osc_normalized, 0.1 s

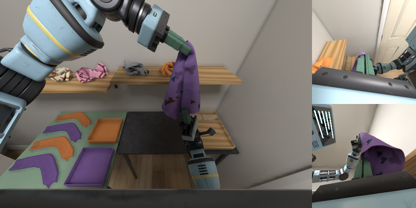R 409 -118 376, 21 36 91, 89 -46 -3, 2. L 425 -81 602, -5 -88 -47, -94 19 -27, 2. Base. Head 0 42. Camera 111 0 679, 74 0 -67, 0 -100 0

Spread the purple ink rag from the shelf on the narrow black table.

[-0.006, -0.010, -0.026, -0.080, 0.037, 0.018, 0.94, -0.018, 0.049, -0.042, -0.001, 0.082, 0.056, 0.94, 0.000, 0.000, 0.000, 0.000, 0.000]
